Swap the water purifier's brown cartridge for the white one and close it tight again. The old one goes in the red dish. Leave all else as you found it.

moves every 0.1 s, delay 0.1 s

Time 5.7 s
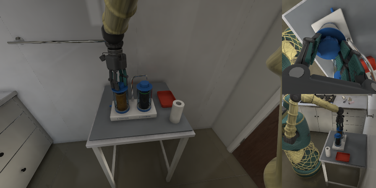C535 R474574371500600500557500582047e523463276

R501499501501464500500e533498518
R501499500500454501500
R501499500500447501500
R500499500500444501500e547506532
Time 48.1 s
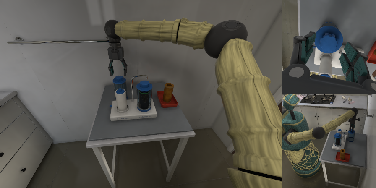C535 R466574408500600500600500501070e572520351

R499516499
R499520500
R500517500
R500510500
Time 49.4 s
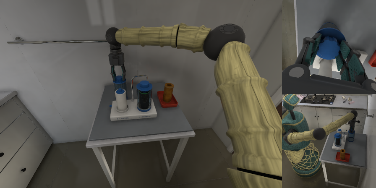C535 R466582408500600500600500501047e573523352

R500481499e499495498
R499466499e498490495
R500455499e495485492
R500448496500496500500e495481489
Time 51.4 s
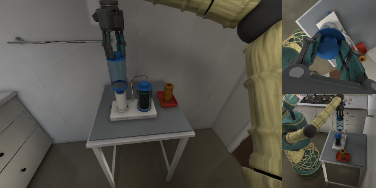C535 R474535371500600500569500572047e587507339

R499499499
hold
hold
R499507500
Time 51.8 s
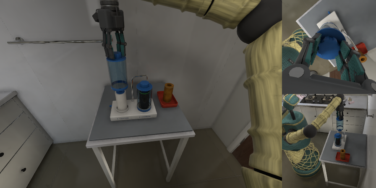C535 R474535371500600500569500572047e587507339

R499515500500499500500
R500526500500495500500
R500533500500490500500e506519511
R500540499500487500500e507524514
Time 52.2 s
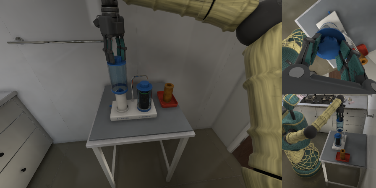C535 R474543371500600500565500576047e589511342

R500543500500486500500e507524513
R500541500500489500500e506521511
R500537499500493500500e505518509
R499528499e503513507
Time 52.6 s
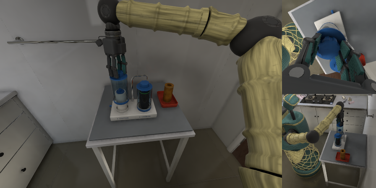C535 R474561371500600500551500586047e591521347

R500519499
R500508499
R500502499
hold
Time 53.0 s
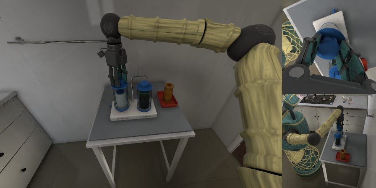C535 R474569371500600500549500587047e592523348

hold
R500500500
R500502500
R500504500
R500506500
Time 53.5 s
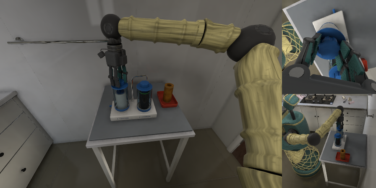C535 R474570371500600500549500587047e592523348

R500506500
R500505500
hold
hold
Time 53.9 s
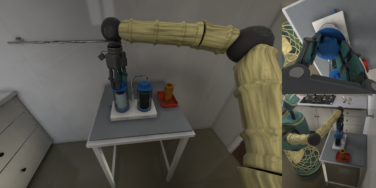C535 R474572371500600500549500587047e592524349

R501501501499510500500
R501501501499521500500e500494496
R501502500499532500500
R501502500499540499500e499486492
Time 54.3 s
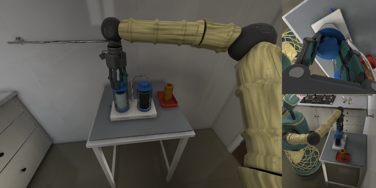C535 R473572371500600501571500570047e592520347

R501501500499547499500
R501501500499552499500e497479488
R501501500499554499500
R501500500499555499500e495477486
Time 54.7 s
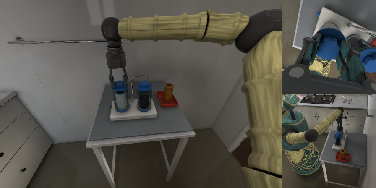C535 R473572371499600500600501503047e591512341

R501500500500555499500
R501500500500555499500e492475484
R501500500499555499500
R501499500499555498500e488474481
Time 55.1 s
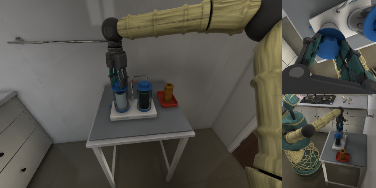C535 R474572371499600500571501429047e589501335

R501499500499555498500
R500499500499555498500e484473479
R500499500499555498500
R500499500498554498500
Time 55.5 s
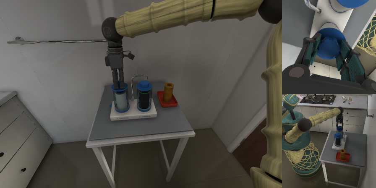C535 R473572371499600501497501400047e583490325

R500499500498554499500e480475478
R500499500498555499500
R500500500499554499500e476476475
R500500500499554499500
